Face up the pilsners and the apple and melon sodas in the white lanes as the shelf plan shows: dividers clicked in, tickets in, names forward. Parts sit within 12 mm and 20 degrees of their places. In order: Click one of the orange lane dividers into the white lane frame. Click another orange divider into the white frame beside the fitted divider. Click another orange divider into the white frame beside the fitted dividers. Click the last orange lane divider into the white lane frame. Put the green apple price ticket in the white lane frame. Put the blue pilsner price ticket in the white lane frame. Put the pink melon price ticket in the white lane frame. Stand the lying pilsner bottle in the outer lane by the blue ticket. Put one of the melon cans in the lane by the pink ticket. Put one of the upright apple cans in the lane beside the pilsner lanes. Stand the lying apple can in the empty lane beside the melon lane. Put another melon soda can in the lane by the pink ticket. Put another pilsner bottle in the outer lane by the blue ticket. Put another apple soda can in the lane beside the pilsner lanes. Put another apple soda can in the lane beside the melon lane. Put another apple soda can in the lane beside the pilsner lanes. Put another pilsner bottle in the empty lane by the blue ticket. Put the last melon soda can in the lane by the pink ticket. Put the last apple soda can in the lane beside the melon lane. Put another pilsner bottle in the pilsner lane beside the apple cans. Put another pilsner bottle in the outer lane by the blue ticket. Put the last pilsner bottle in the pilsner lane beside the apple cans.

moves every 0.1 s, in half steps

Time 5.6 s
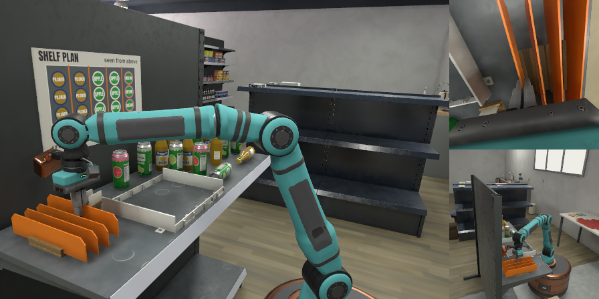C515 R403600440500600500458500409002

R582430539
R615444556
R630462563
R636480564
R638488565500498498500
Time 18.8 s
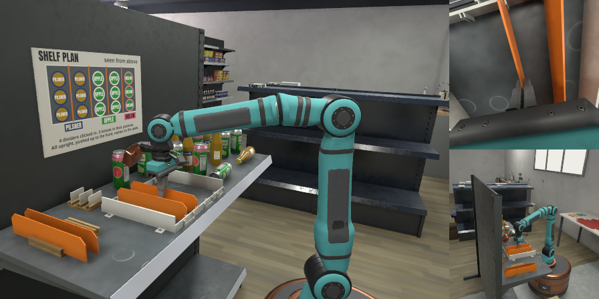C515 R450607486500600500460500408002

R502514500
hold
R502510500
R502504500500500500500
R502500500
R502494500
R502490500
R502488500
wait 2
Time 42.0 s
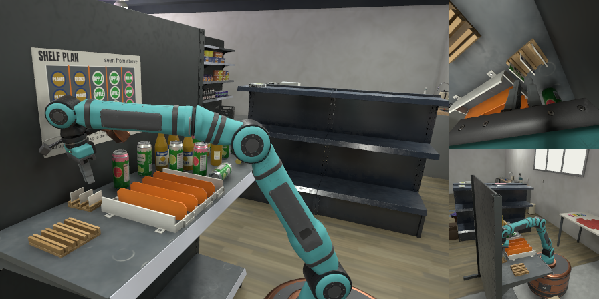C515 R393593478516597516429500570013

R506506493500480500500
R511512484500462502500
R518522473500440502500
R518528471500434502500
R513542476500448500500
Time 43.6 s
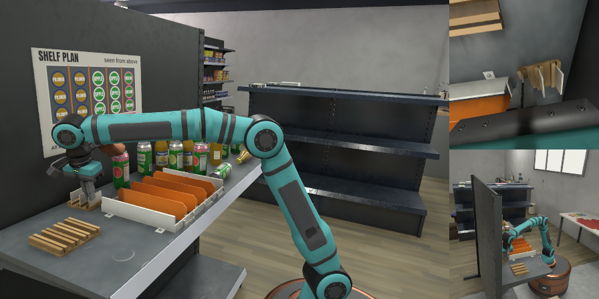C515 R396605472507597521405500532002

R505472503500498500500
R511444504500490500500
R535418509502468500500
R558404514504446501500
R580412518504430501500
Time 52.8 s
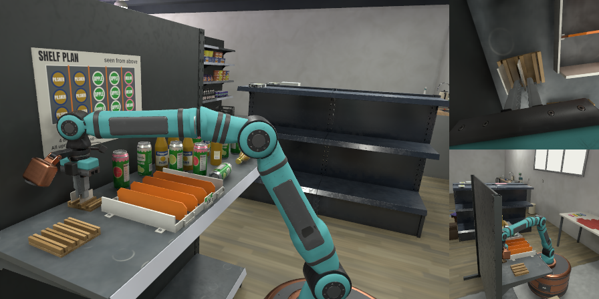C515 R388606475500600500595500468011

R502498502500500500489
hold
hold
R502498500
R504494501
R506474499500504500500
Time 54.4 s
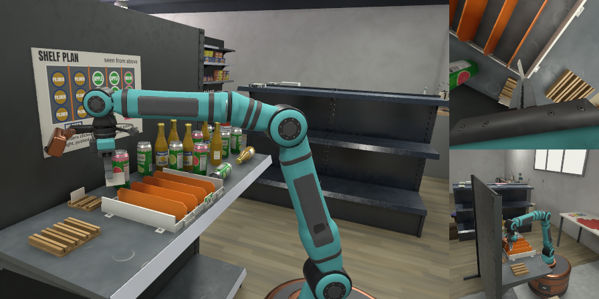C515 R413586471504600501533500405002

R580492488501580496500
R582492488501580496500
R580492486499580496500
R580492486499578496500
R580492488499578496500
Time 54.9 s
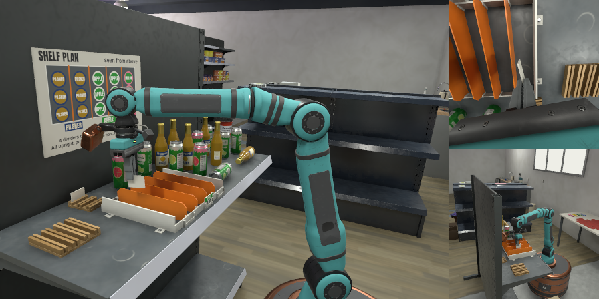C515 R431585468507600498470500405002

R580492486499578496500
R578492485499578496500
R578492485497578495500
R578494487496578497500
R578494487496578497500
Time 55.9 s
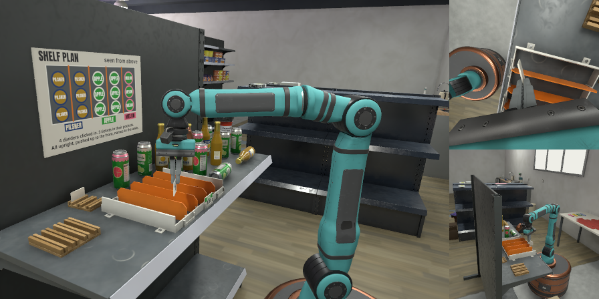C515 R466585462500599486400500501002

R569532490498570500500
R559550492498560500500
R538564493498538500500
R517566497
R504546501500504500500
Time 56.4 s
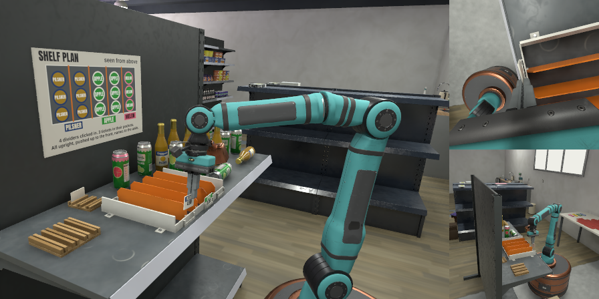C515 R477597460494599485408500540002

hold
hold
hold
hold
hold
R502502500
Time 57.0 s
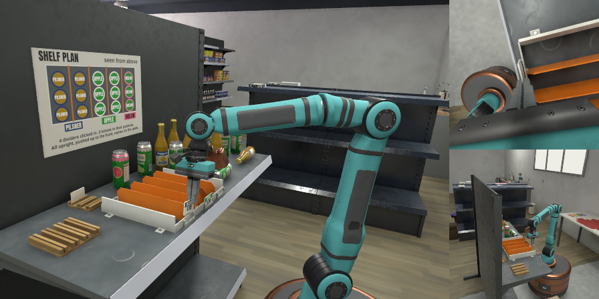C515 R477600460494599486408500540002

R502508500
R502512500
R502512500
R500508502
R499506504
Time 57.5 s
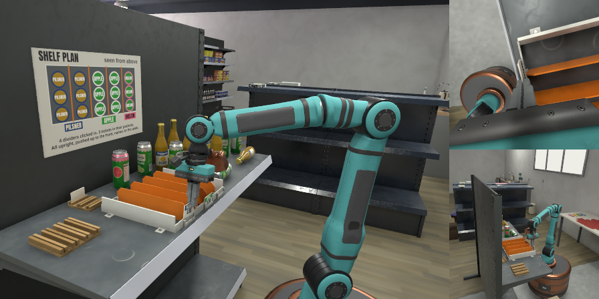C515 R477602460494599486408500540002

R501502506
R504502509
R504502509504500499500
R501504504511500496500
R500506500518500493500
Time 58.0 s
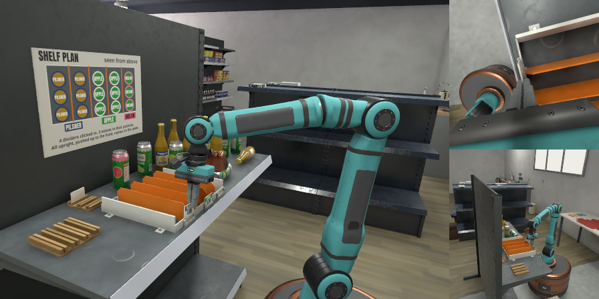C515 R477603461496599489408501540002

R500508498518500493500
R500510498515500495500
R500510498513500497500
R500510498511500496500
R502510498
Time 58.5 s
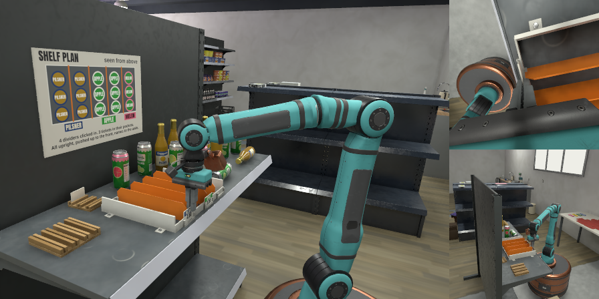C515 R477606460500600500408500540002

R502510498
R502510500
hold
R502502500
hold
hold
R502498500
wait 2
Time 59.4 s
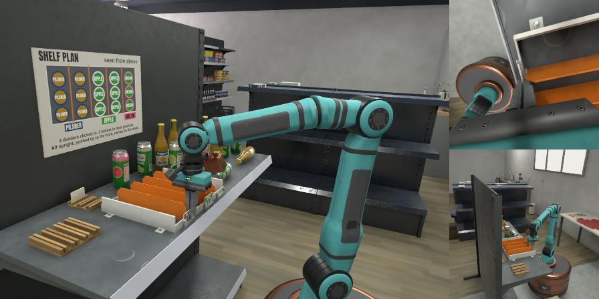C515 R477608460500600500408500540002

hold
R502498500500500500510
R502498500500500500508
hold
hold
hold
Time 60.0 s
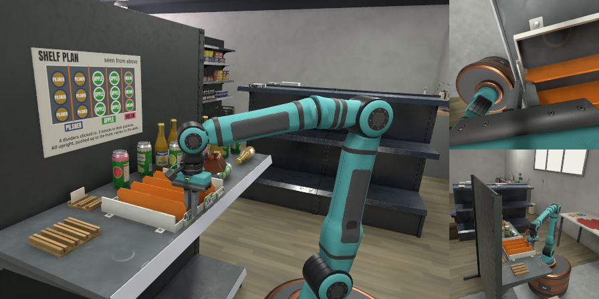C515 R477608460500600500408500540010

hold
R502488498
R502456498
R494426501
R463410511504498499500
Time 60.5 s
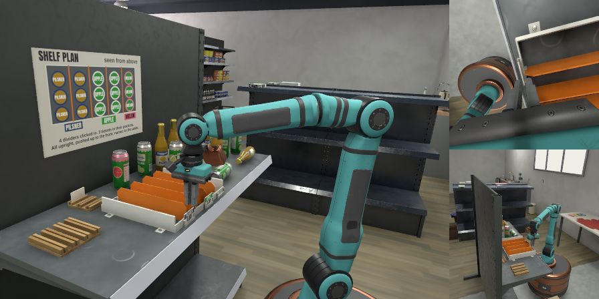C515 R476599460500600500408500540010

R425418519509498496500
R385446525514496493500
R363474529518496491503
R352498533520496492500
R350506535520496494507
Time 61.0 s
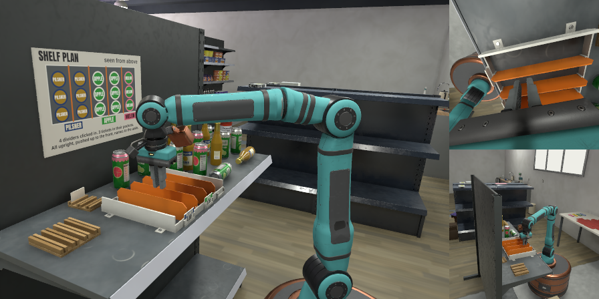C515 R449590466506599513407501537017

R348510534520496494500
R348510534520496494503
R348512534520496494500
R350510537520496494504
R350508537520496494500
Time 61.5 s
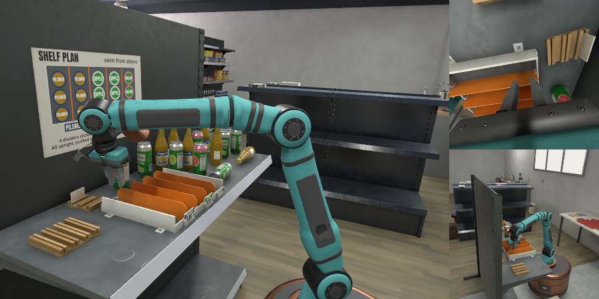C515 R414593473511596527406501534024

R352506535520496494500
R367504532519496496500
R390502527515496497500
R435498517511498498500
R474498509
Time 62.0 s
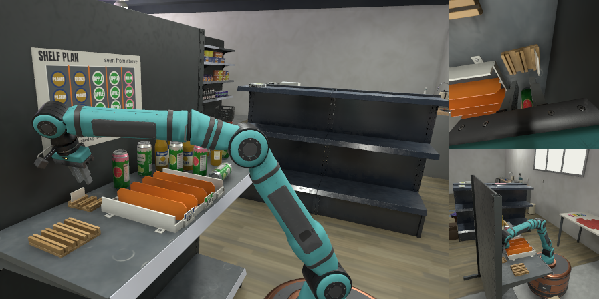C515 R389594479514591538405501532024

hold
hold
hold
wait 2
R502496502
hold
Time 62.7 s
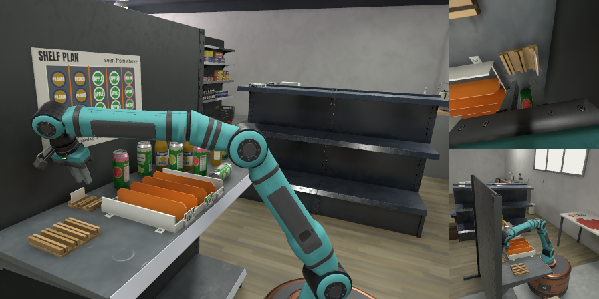C515 R389593479513591539405500532024

hold
R504498503
hold
hold
R502500500
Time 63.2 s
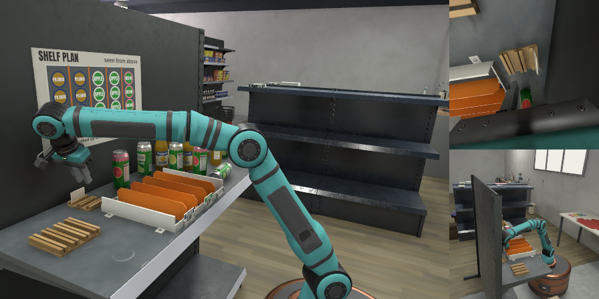C515 R389594479513591539405500532024

R502518500
R504542501
R504564501
R504572501
R502564500500502502500
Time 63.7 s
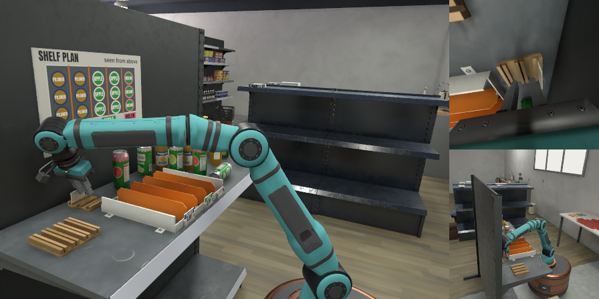C515 R389606479513591539405500532024

R502548500
R502526500
R504510501
R508500500
R515496497
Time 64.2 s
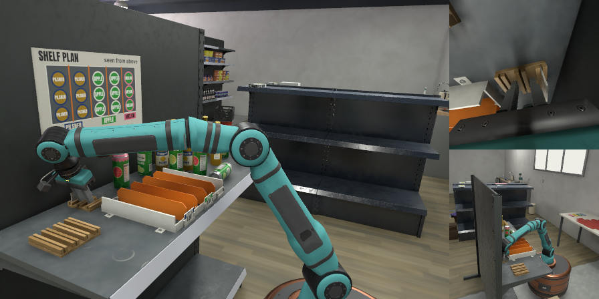C515 R389611479513591539406500533024

R522496494
R526496493
R524496493
R520496494
R513496497
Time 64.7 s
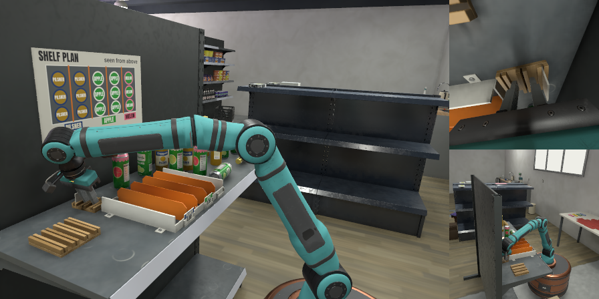C515 R394611477513591539406499533024

hold
R504498501
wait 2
R502470500
R502442502
R493412505497500504500
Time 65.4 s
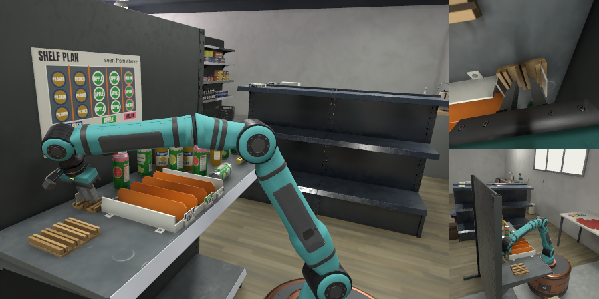C515 R394607477513591539406500533024

R482402509494500507491
R462414515491500513500
R453434519491498516500
R462464517493498515500
R484482509
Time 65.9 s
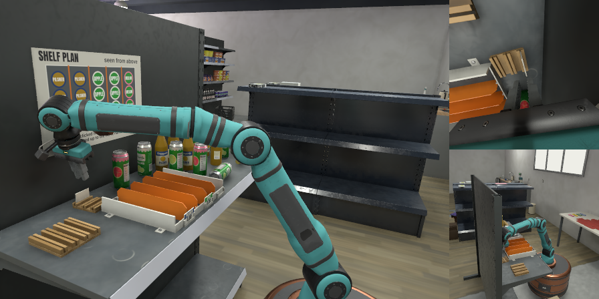C515 R386590480505594533406493533015

hold
R502496500
hold
hold
hold
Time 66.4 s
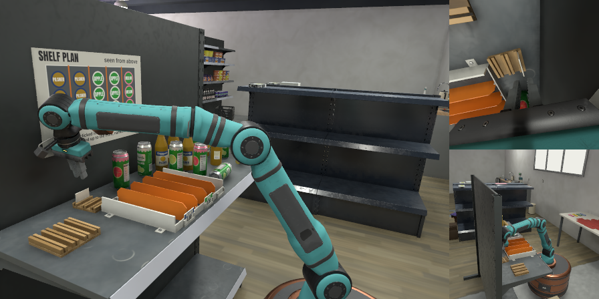C515 R386590480503594533406492532015

R504528503500502500500
R502560502
R502578502
R502568500
R504542501
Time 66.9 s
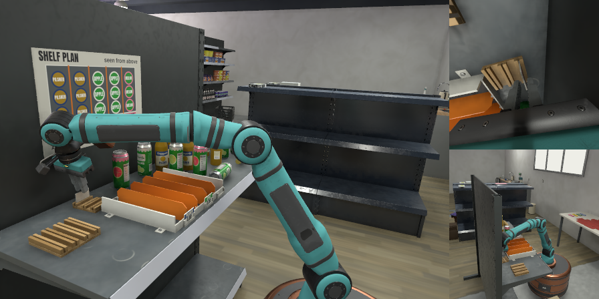C515 R385603480504594533406492533015

R504520501500500500497
hold
R502498500500500500486
hold
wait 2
R504492501
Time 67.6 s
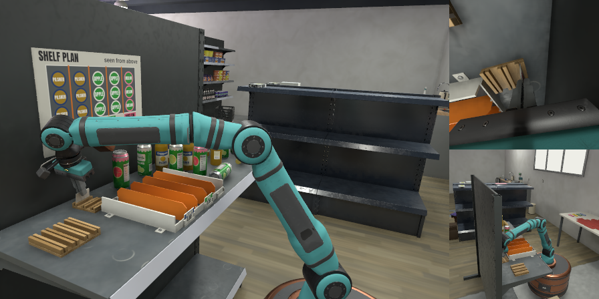C515 R385605480504594533406492533002

R506472501500498500500
R513446505500492500500
R540426514502470500500
R571420523502446498500
R594424529502428498500
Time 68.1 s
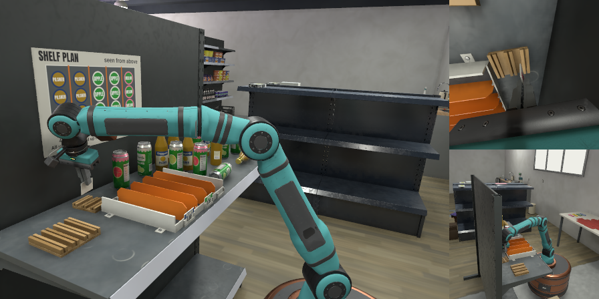C515 R391594482499594534402493517002

R602434531504422499500
R600450531504420501500
R602460529504420501500
R603474527504420501500
R603484527504420501500
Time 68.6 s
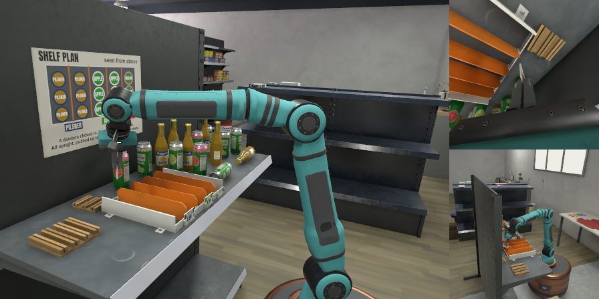C515 R414583489479593530411495455002

R603492527504420503500
R603496527504418503500
R605498525504418503500
R605498524504420503500
R607498524504420503500
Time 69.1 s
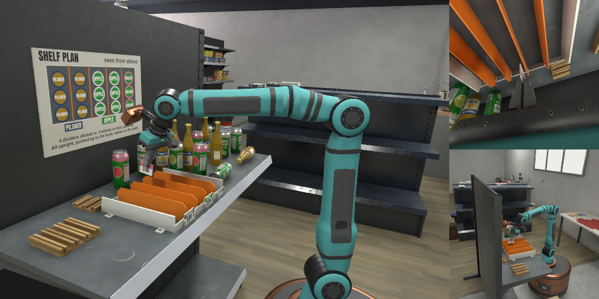C515 R437583495463592514456496410002

R607496526501420504500
R607496524501420504500
R607496524501420504500
R608496522501418504500
R610496522501418504500
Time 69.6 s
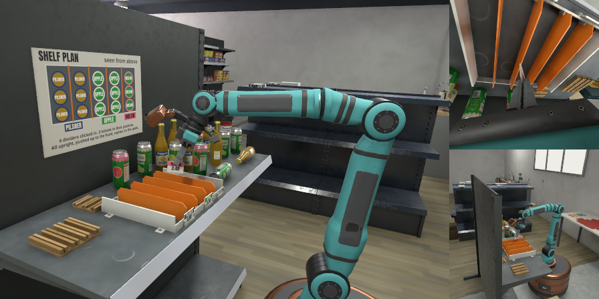C515 R461583500458590490519498402002

R610496522501418504500
R612500523499418504500
R612508523500418502500
R612516523498420502500
R608536522498424500500
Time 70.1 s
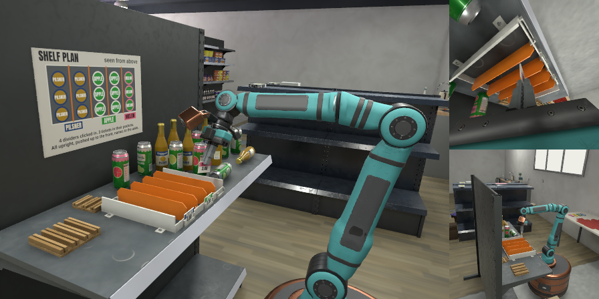C515 R486584506469589466574500433002

R596552520498432500500
R565568513500456498500
R531568506500480498500
R508548502
R502522500
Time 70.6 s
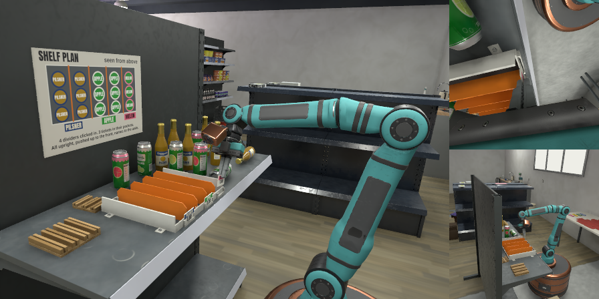C515 R499597509481588457591500459002

hold
hold
hold
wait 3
R500500498
hold
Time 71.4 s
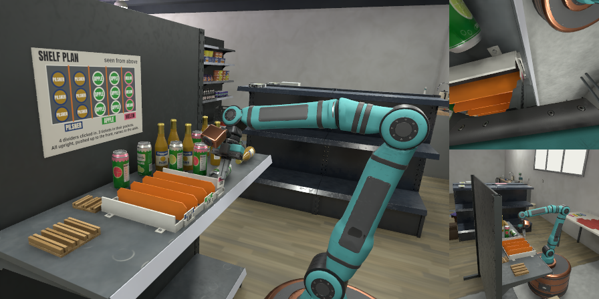C515 R499598508481588457591500459002

hold
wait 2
R502502498
R502506498500498500500
R502510498
R500510500
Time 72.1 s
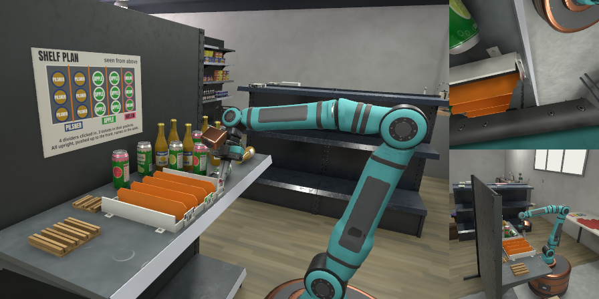C515 R499600508481588457592500460002

R500510502
R497506504
R499504506
R502502509
R505502507504500499500
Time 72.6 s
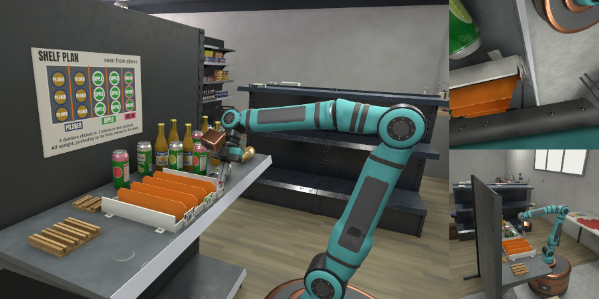C515 R499602510482588457592500460002

R502504502511500496500
R500508498517500495500
R500510498518500493500
R501512496515500495500
R500512498513500495500
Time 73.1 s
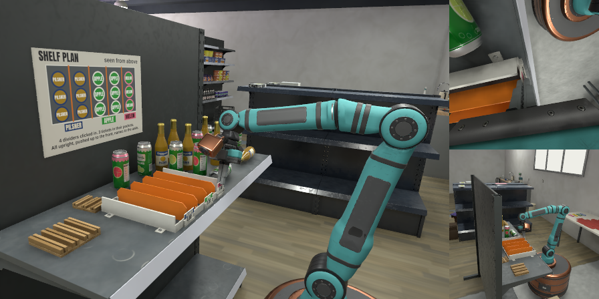C515 R498604509485593467592500460002

R502512498511500496500
R502512498
R502512498
R502510498
R502506498
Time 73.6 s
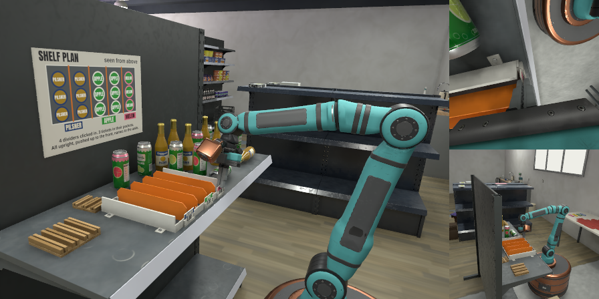C515 R498607509487595470591500460002

hold
R502500500
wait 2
R502498498500500500510
R502498498500500500508
hold
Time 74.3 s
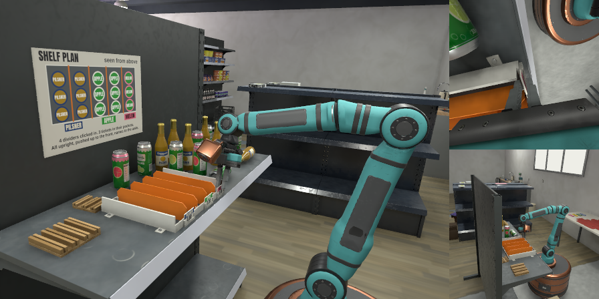C515 R499607508487594470591500460010

R502498500
hold
R502496500
R502480500
R502452500
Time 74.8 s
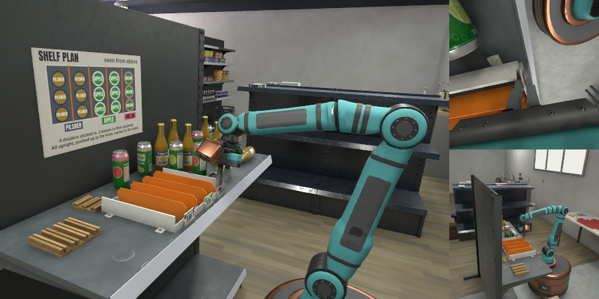C515 R499606509487594470592500460010

R506428520504500499500
R517418555511500496500
R528428593518498493509
R534450623522498490500
R537476638525498489516
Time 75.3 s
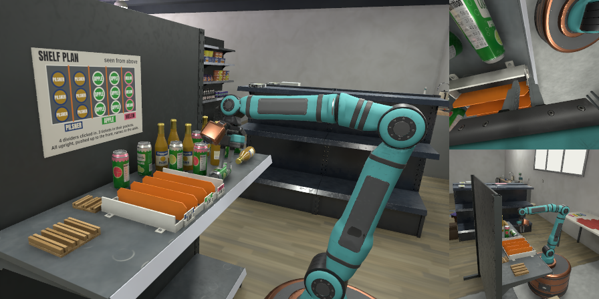C515 R502591523490597479592501460019

R540496645527498489500
R541504647527498489510
R543508648529498490500
R541508647529498488509
R541508647529498488500
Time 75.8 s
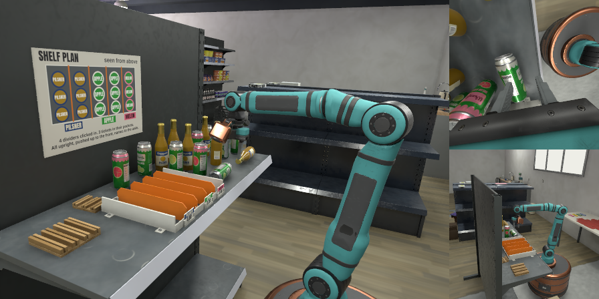C515 R511591556498600498593501462047

R541508647529498490509
R541508649529498490500
R541506647529498490510
R541504647529498490500
R541502647529498490509
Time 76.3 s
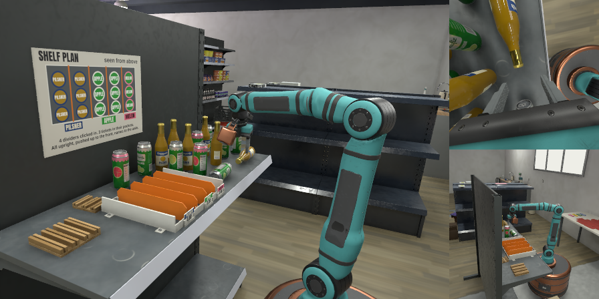C515 R520593590505598519593502464066

R541500647529498490500
R537500638529498490500
R534498623526498491500
R526496591520500494500
R516496550511500496500
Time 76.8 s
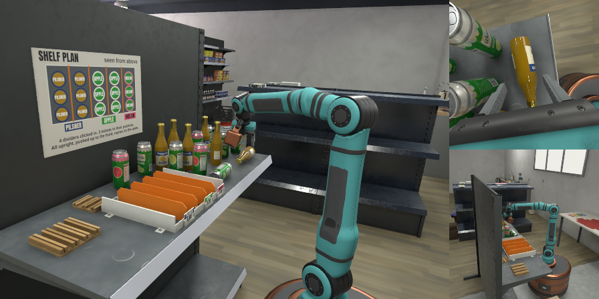C515 R527593619511592537594502465075

hold
hold
hold
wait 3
R501498496
hold
